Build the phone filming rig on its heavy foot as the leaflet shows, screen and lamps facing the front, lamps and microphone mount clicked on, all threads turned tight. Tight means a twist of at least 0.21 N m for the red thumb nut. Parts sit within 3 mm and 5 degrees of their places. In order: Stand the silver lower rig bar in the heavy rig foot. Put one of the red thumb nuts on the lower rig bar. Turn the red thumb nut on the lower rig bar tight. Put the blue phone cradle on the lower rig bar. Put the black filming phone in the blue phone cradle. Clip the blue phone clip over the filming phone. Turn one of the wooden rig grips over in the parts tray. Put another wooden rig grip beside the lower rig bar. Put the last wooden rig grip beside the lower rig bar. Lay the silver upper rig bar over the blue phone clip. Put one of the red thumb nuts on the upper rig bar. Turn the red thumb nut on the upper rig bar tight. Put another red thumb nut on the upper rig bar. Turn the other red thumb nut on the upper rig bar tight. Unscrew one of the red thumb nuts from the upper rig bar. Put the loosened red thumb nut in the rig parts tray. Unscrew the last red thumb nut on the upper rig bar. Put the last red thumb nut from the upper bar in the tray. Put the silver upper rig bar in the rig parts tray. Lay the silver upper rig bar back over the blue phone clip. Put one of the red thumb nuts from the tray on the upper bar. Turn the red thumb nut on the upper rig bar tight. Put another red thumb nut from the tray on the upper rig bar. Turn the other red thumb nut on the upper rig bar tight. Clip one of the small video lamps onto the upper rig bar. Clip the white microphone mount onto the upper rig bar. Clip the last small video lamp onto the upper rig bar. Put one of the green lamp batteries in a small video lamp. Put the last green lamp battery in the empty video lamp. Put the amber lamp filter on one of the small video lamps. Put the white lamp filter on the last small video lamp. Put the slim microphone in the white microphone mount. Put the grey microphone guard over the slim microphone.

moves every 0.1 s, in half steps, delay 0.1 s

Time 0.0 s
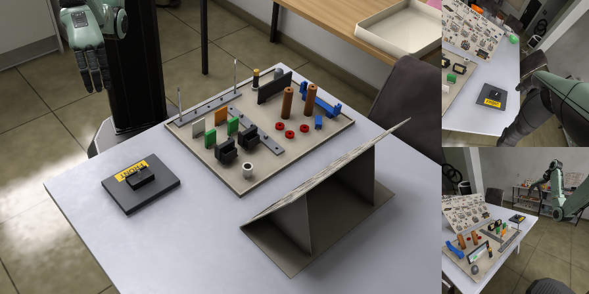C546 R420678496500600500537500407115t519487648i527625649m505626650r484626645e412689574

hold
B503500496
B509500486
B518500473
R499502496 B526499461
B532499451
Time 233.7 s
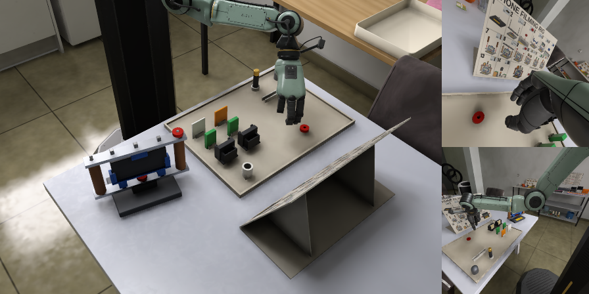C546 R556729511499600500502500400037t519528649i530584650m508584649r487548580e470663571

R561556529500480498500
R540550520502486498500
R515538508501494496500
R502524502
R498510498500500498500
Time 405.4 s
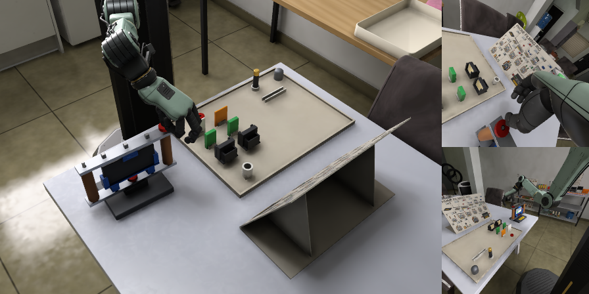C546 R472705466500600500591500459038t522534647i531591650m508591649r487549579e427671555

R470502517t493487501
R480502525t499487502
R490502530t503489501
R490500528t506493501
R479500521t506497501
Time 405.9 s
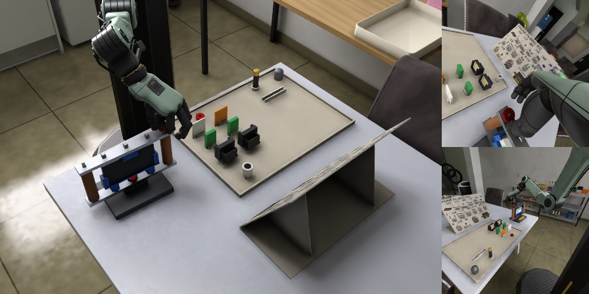C546 R466705471500600500591500459054t513518648i531591650m508591649r487549579e425673559

R476500512t504503500
R486500504t503505500
hold
hold
hold
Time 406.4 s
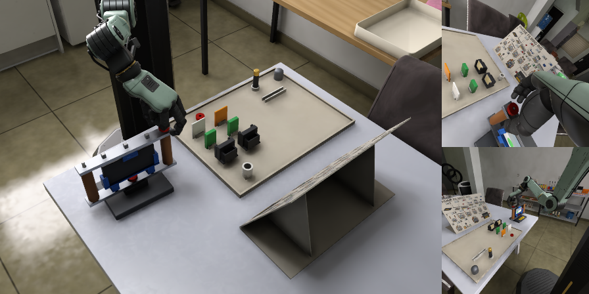C546 R462705473500600500591500459051t519521649i531591650m508591649r487549579e423674562

R515500494
R530500487
R532498497
R526498512
R528500512t501505499
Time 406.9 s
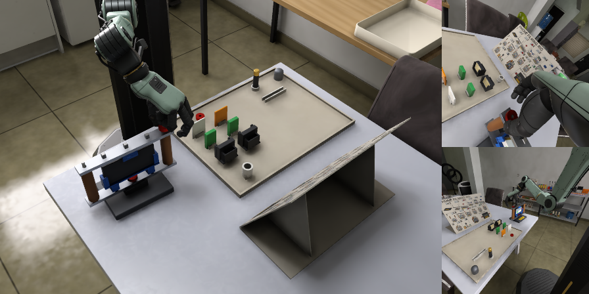C546 R468705472499600500591501459056t518516649i531591650m508591649r487549579e425673561

R533500501t501508499
R528500488500500498500t501510499
R523500476t499511499
R511498468t496511499
R497498464t493508499
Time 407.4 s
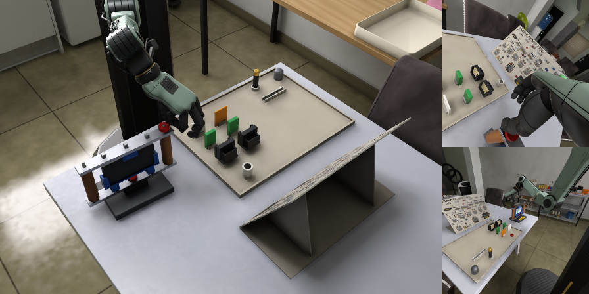C546 R475706471500600501591500459051t527521648i531591650m508591649r487549579e427673560

R483498466t489504500
R474500478t491499500
R469502493t493495501
R468500505t496492501
R472500516t498490501
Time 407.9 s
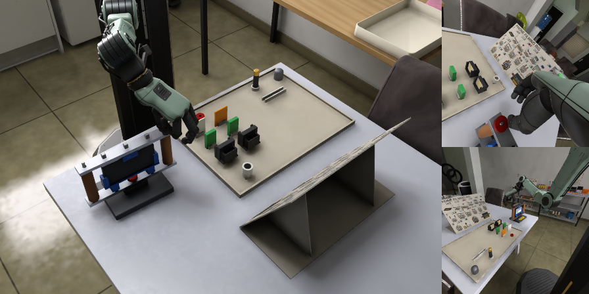C546 R470705465500600500591500459041t515531647i531591650m508591649r487549579e427671555

R480502525t502489501
R493502531t504489501
R505502534t507492501
R518502528t509497501
R527502518t508501501
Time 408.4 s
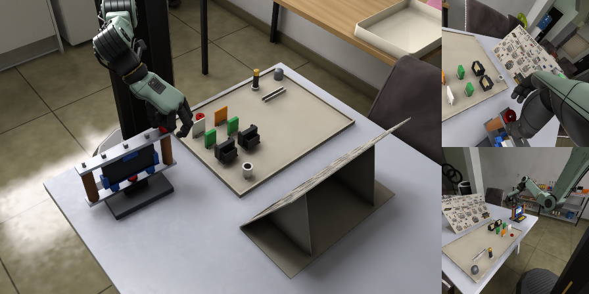C546 R467706472500600500591500459057t515515648i531591650m508591649r487549579e425673560

R531500503t507505500
R527500494t503507500
R527500502t501509500
R520500513t498509500
R495500521t497505499
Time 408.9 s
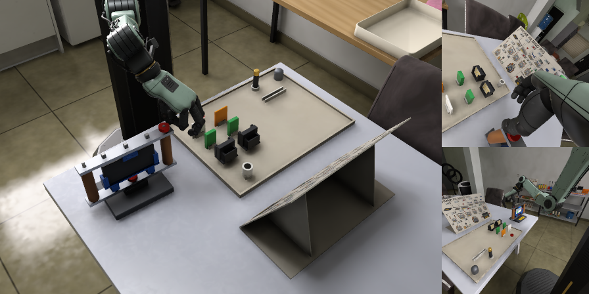C546 R475706474500600500591500459052t523520649i531591650m508591649r487549579e427673561

R471498523t497501499
R459500510t498499500
R455500495
R459502482t499499500
R466502475
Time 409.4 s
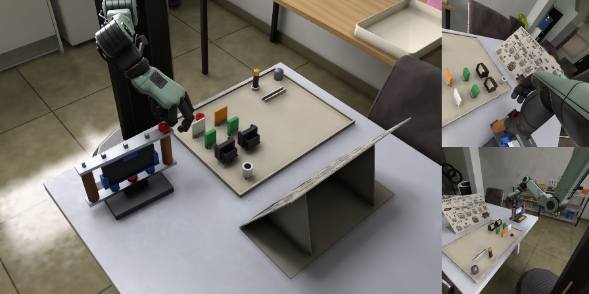C546 R466706476500600500591500459050t520522649i531591650m508591649r487549579e424675565

R481500481
hold
hold
hold
R500500500500464500500t500502500i500499500m500499500
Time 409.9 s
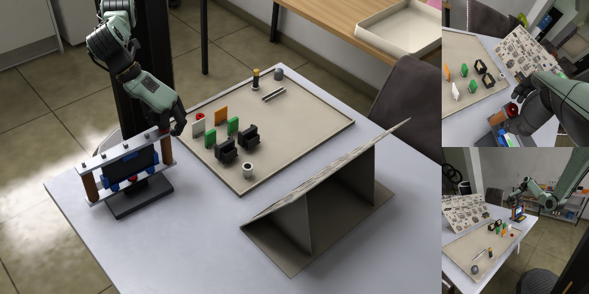C546 R463706473500600500591500459051t519521649i531591650m508591649r487549579e424674562

R500500500500426500500t500505500i500496500m500496500
R499500496500412500500m500496500
R500500498500414500500t500504500i500496500m500496500
R500496500502444500500t500503500i500496500m500496500
R500496502502478500500i499500500m500499500
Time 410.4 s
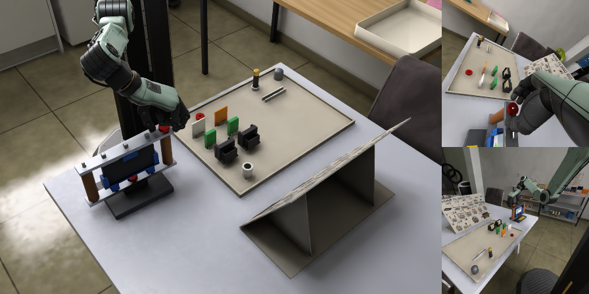C546 R462706473500600499597500523041t520526649i531586650m508586649r487549579e425668546

Rt500499500i500501500
Rt499500500i500501500m500500501
Rt499500500
Rt500503500i500497500m500497500
R500502500i500499500m500498499
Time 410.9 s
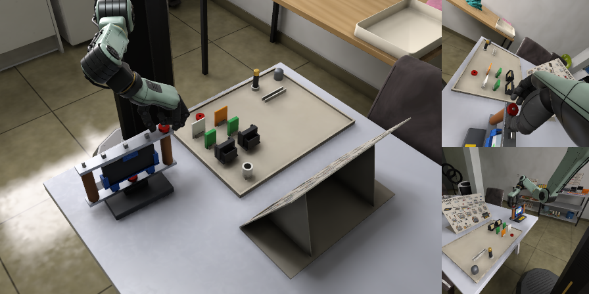C546 R462706473500600500596500528039t519527649i531586650m508585650r487549579e425666543

Rt500501500i500501500
Ri500498500
R500500500t500503499i500499500m500498500
Rt500501500i500501500m500500501
Rt500501500i500498500m500499500
Rt500503500i500496500m500496500
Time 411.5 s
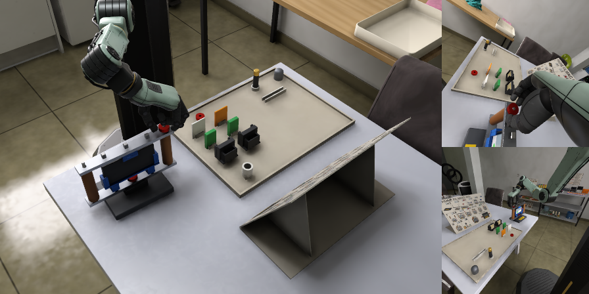C546 R462706473500600500596500527034t519531648i531585650m508582650r487549579e425666543

Rm500495500
Rt500503500i500496500m500495500
Rt500498500i500496500m500495500
Ri500496500m500495500
Ri500496500m499500500
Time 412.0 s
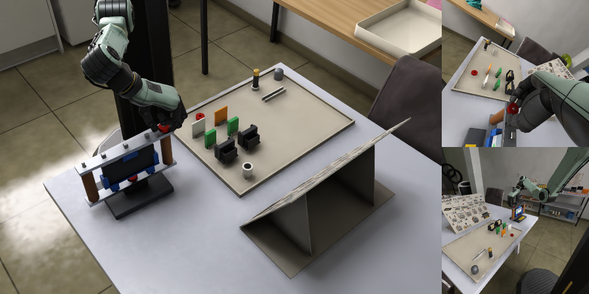C546 R462706473500600500596500527026t519532648i531578650m508576650r487549579e425666543

Ri500496500m500501499
Ri500496500
Ri500499500
Rt501508499i499497499m500496499r500500499
Rt502518496i499493497m499491497r500500496
Rt502521495i498491497m499490497
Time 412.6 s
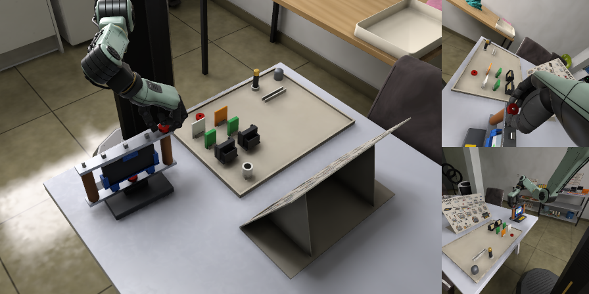C546 R463706473500600500596500527024t520532648i531574650m508576649r487549579e425666543

Rt501515496i499493498m500493498r500500497
Rt501516496i499491498m500492497r500500497
Rm500491497r500500497
Rr500501497
Rt501517495i498491497r500501497
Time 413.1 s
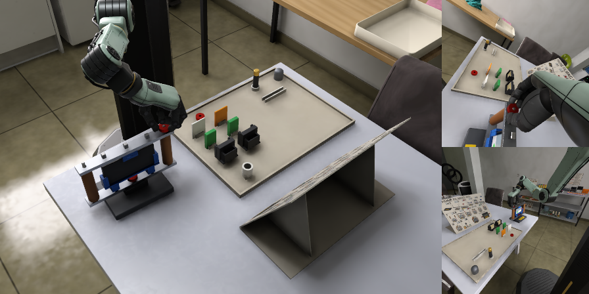C546 R463706473500600500596500527020t520535648i531573650m508574649r487549573e425666543

Rt501518495m499491496r500501497
R500500500500504500500r500501497
R500500500500530500500t501519494i498490497m499490496
R500500498500560500500t501520494r500501498
R500500500500574500500t501521494m500489496
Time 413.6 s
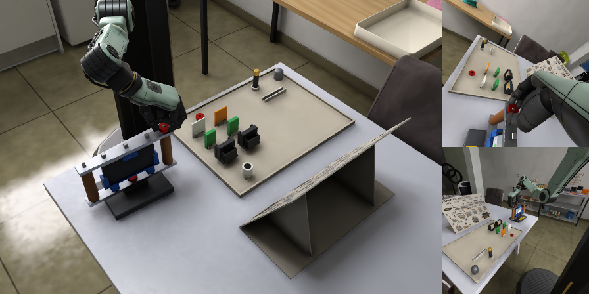C546 R463706473500600500598500518020t520535648i530573650m508574649r487551569e425667546

R500500500500578500500t501523493i498489496m500489495
R500502498498578500500m499488495
R500502500498576502500
R498500500498574500500
R498500498498570500500
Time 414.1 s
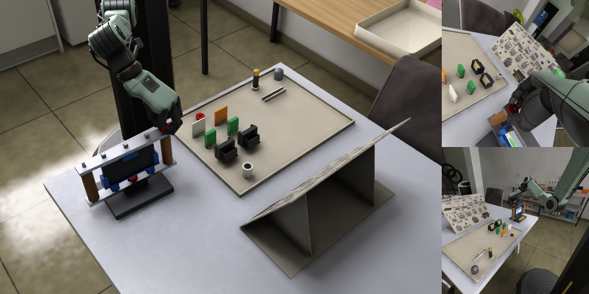C546 R463706473500600500585500447019t519535648i530573650m508574649r487551567e424675566

R498500498500548500500
R498500500500518500500
hold
hold
R498500500500526500500
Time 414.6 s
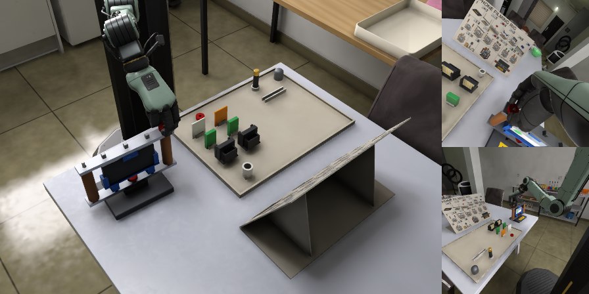C546 R463706473500600500561500421019t519535648i530573650m507574649r487551567e424676574

R498500500500554500500
R498500500500564502500
R498500500500566502500
R498500500500564502500
R498500500500552500500
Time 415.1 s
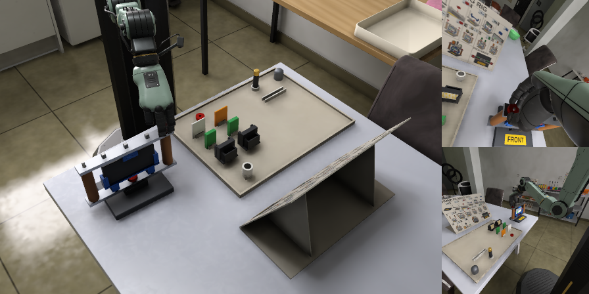C546 R463706473500600500520500402019t519535648i530573650m507574649r487551567e425677578

R498500500500526500500
hold
hold
R498500500500528500500
R498500500500556500500
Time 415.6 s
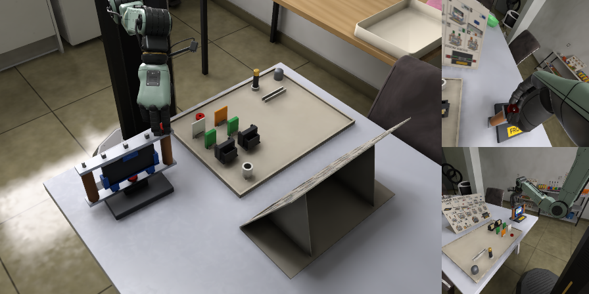C546 R463706473500600500496500400019t519535648i530573650m507574649r487551567e426677578

R498500500502568502500
R498500502502574502500
R498500502502572500500
R498500502500544500500
R498500502500514502500
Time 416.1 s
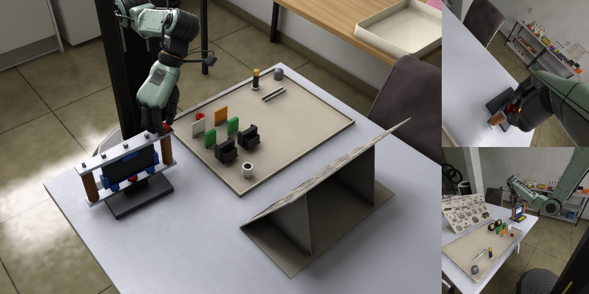C546 R463706473500600500438500422019t519535648i530573650m507574649r487551567e434675569

hold
R498500502502500500500
hold
R498500502502504500500
R498500502500534500500
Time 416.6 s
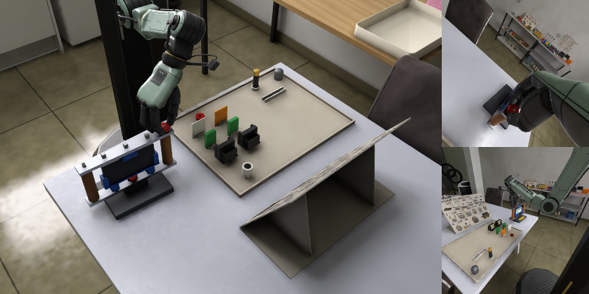C546 R463706473500600500432500426019t519535648i530573650m507574649r487551567e435674567

R498500502500564500500
R500500502502550500500
R500500502502520500500
hold
hold
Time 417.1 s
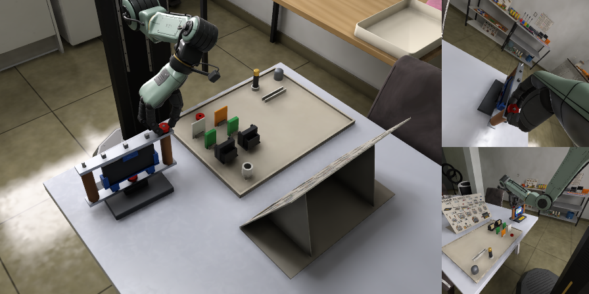C546 R463706473500600500411500454019t519535648i530573650m507574649r487551567e441671560

R500498502500500500500
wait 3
Rt501520494i499491497m500489495
Rt500509498i500496499m500495498
Rt500499500i499500500m499500500
Ri499501500m500501500
R500500500
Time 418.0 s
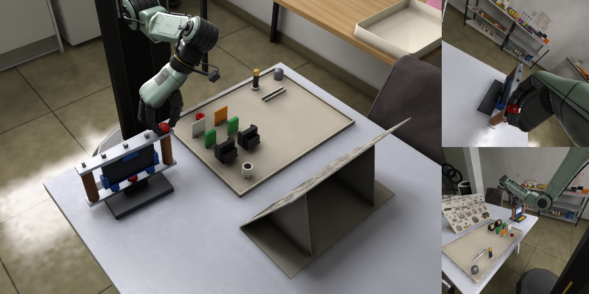C546 R463706473500600499411499454022t519533648i530574650m507575650r487551567e441671560

Rt500500499i500501500m500501500
Rt500499500i500502500m500502500
Rt500495500i500507500m500507500r500499502
Rt500493501i501508500m500507500r500498506
Rt500496500r500499506
Rt501500500r500499507
R500500500500476500500m501500500r500499506
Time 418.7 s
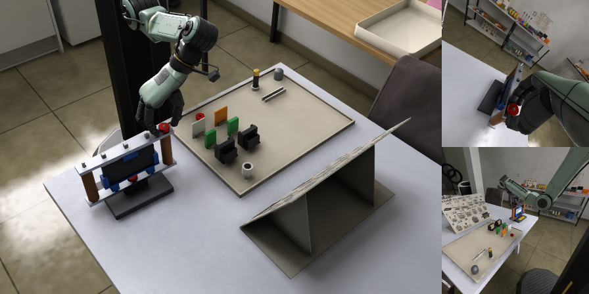C546 R463706473500600500411500454037t519527649i531583650m507583650r487550573e441671560

R500500502502444500500r500499505
R498500502500428500500
R498498502498424500500
R498500500500424498500
R500500500500426498500
